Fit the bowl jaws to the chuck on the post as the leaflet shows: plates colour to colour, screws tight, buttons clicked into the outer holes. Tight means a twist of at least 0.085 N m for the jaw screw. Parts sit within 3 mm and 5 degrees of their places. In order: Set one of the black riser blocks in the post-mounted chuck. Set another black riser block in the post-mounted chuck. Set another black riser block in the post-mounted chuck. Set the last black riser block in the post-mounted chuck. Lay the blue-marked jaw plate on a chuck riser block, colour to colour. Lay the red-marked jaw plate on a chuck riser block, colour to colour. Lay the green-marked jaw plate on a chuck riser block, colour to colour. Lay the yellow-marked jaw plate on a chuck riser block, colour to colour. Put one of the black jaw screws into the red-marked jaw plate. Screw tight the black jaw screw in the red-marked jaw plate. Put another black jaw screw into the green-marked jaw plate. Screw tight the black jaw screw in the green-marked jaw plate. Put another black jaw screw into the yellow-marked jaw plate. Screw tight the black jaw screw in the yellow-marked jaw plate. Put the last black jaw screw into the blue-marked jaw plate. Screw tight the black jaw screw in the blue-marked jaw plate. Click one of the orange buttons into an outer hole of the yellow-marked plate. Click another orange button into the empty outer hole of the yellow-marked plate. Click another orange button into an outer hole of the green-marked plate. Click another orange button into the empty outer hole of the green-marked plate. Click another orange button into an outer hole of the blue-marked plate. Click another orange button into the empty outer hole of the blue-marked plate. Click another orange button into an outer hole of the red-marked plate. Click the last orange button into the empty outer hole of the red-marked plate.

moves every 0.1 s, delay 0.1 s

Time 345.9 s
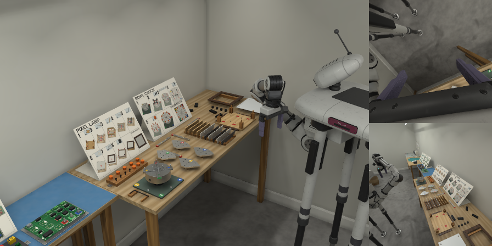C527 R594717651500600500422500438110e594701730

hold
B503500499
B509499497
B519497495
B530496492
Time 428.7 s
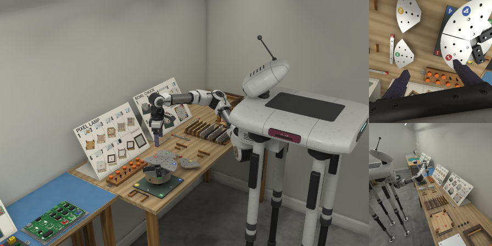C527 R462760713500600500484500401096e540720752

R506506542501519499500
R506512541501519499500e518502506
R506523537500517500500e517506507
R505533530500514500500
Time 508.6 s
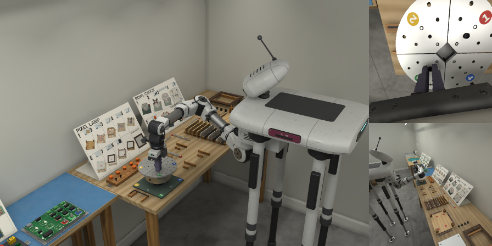C527 R463776665500600499558500582009e516723738

R498499500500564501500e501498500
R498499500500564500500e499502500
R499499500500563500500
R499499501500559500510e505488498
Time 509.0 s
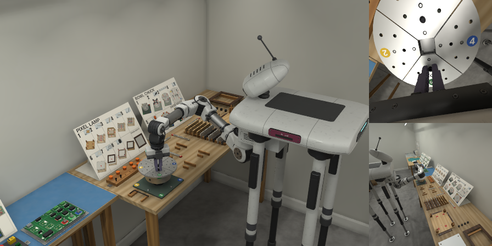C527 R463776665500600499600500506009e516722738

R499499501500538500508
R499499501500515500500
hold
R500499500500500500500
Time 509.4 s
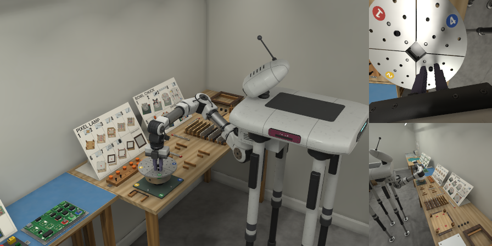C527 R463776665500600499596500472017e517719738

hold
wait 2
R500500500500475500500
R500500500500450500500
R500501500500438500500
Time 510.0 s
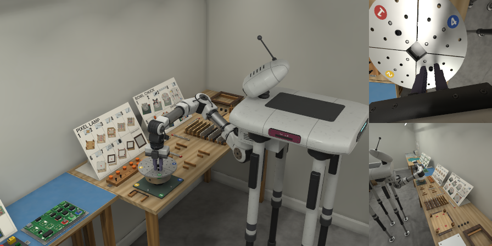C527 R463776665500600499600500494017e516722738

R500501500500437501500e491524503
R500500500500437501500
R500500500500437501500
R500500500501437500500
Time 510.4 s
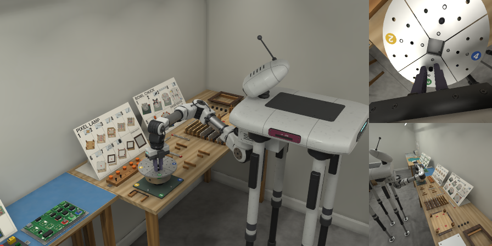C527 R463776666499600499567501574017e513731740

R500500499501437500500e497504499
R500500500500437500500
R500500500500437501500e501500501
R500501500500437501500e500501500
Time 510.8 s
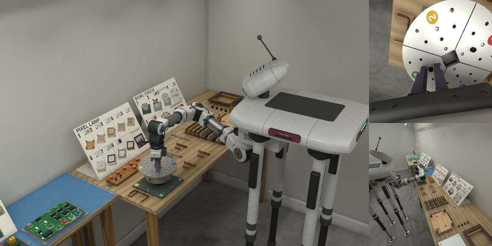C527 R463776665500600499484501599017e512734740

R500500500500437501500e501498500
R500500500500437500500e501498500
R500500500500437500500
R500500500500437500500e500500500
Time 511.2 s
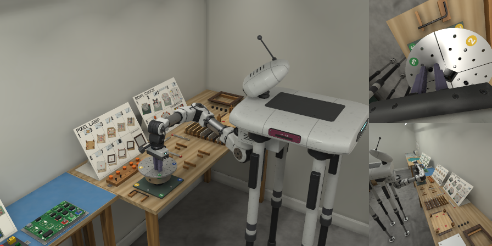C527 R463776665499600499413500550017e512734740

R500500500500437500500e500499500
R500499501501437501500e501497500
R500500500500437501500e501498500
R500500500500437500500
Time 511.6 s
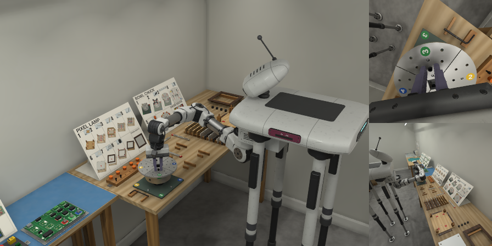C527 R463776665499600500407499463017e512733740

R500500500500437500500e500500500
R500501499500437500500e499502500
R500500500500441501483e500498499
R500500500500462500500
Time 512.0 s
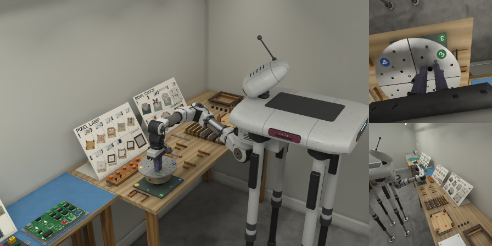C527 R463776665500600499470499405017e512734740

R500500501500485500500
R500500500500497500500
hold
hold
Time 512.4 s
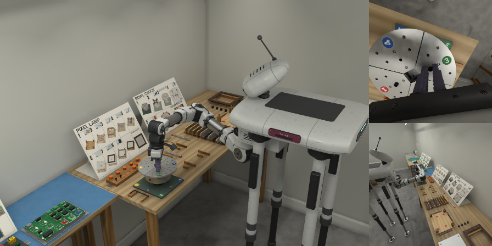C527 R463776666500600499494499400009e512734740

R500500500500504500500
R500499500500525500500
R500499500500548500500
R500499500500560500500
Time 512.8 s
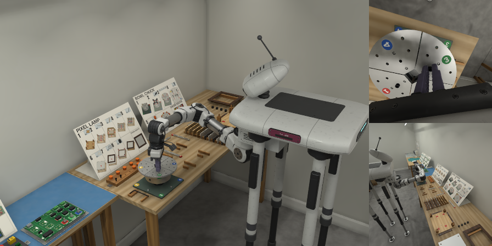C527 R463776666499600499480499402008e512733740

R500499500500563500500e508476497
R500499500500563500500
R499499499500563500500e503489498
R499499499499563500500
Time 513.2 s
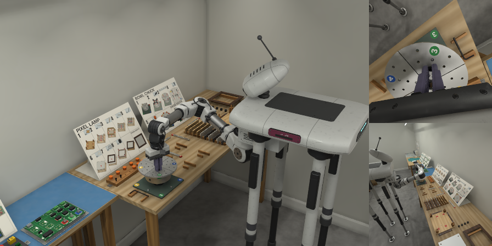C527 R463776666499600500407499462008e515723739

R499499499499563500500e499502500
R499499499499563500500e500500500
R499499499499563500500e498504500
R499499499500563500500e500498499
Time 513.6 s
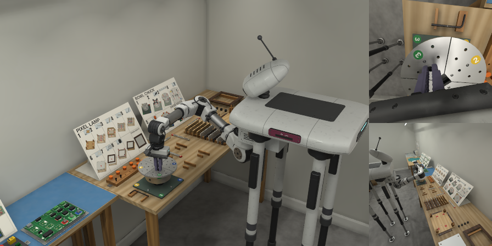C527 R463776666500600500413500549008e516723739

R499499499500563500500e499502500
R498499499499563500500e501498500
R498499499499563500500e499503501
R498499500500563500500e501499501
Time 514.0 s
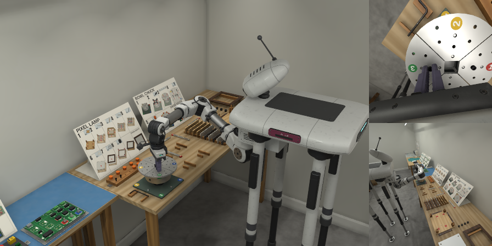C527 R463776665500600499483501599008e515723738

R498499500500563500500e499503501
R498499500500563501500e501498500
R498499500500563501500e499502500
R498498500500563500500e501497499
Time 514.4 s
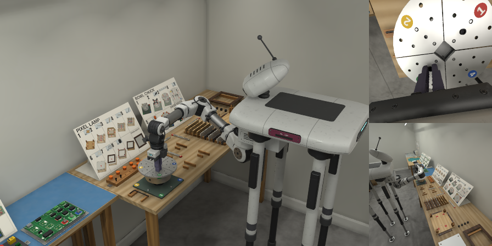C527 R463776665500600499558501582008e515723739

R498499500500564500500e499502500
R499498500500564500500e501498500
R499498500500559500510
R499498501500538500509
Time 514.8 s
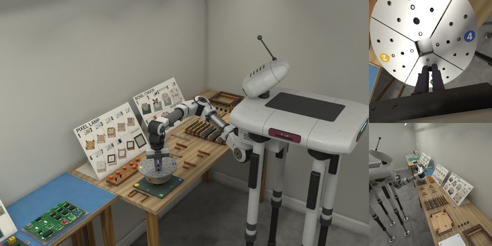C527 R463776665500600499600500495008e516721738

hold
hold
R499498500500500501500
hold
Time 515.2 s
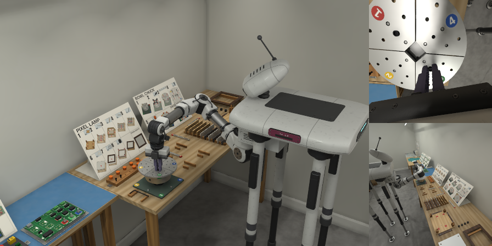C527 R463776665500600499596500472008e517720738

hold
hold
hold
hold
R500501500500475500500
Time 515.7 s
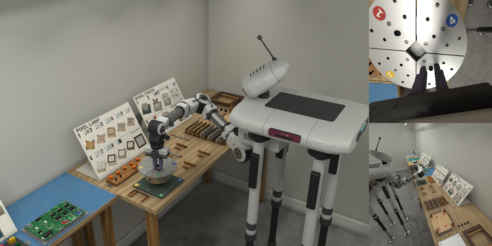C527 R463776665499600499596501472017e517719738

R500501500500450500500e493520504
R500501500501438500500
R500500500501437500500
R500500500500437500500e492522502
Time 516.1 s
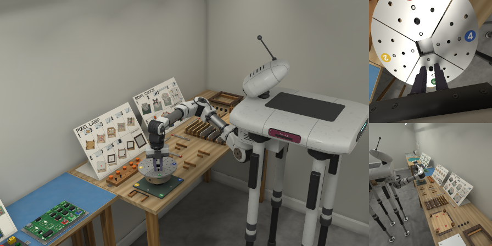C527 R463776665499600500593501537017e514727739

R500500500500437500500
R500501500500437501500e496513501
R501500500500437501500e499503500
R500500500500437500500
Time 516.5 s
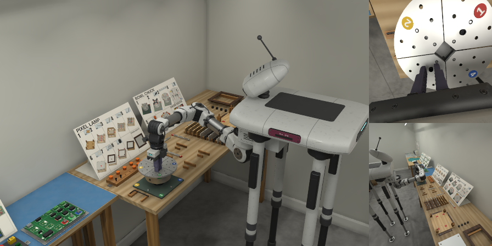C527 R463776665499600499529501596017e512733740

R500500500501437500500e500499500
R500500500500437501500
R500499500500437501500e502496500
R500500500500437500500e501498500
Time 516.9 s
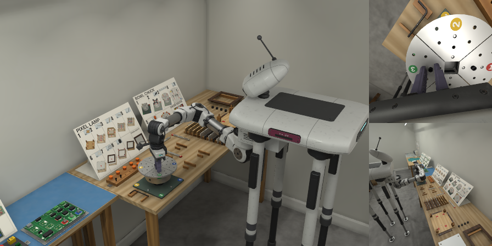C527 R463776665499600499443500582017e512734740

R500500500501437500500
R500500500500437500500e500499500
R500500500500437500500
R500500501500437501500e502495500
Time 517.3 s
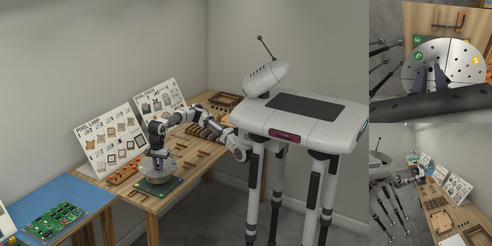C527 R463776665500600500400500507017e512733739

R500501500500437500500e500500500
R500500500500437500500e499503500
R500500499500437500500e500500500
R500500500500437501500
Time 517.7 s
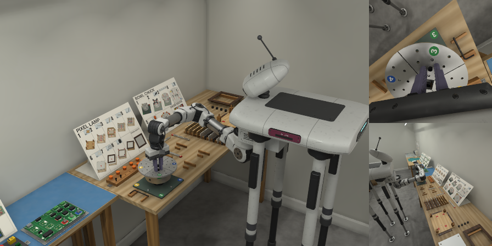C527 R463776665500600499432499426017e512734739

R500499501500441501483e502495500
R500500500500462500500e503491500
R500500500500485500500
R500500500500497500500
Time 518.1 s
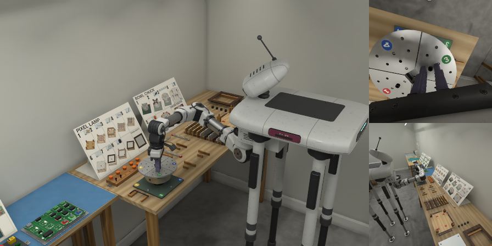C527 R463776665499600499492499400009e512732740

R500500500500504500500
R500500500500525500500
R500500500500548500500
R500500500500560499500
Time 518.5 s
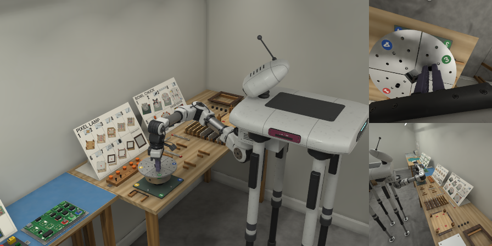C527 R463776666499600499471499404009e513729739

R500500500500562499500
R500500499500563500500e505487498
R500500499500563500500e503492499
R499500499499563500500e500500500
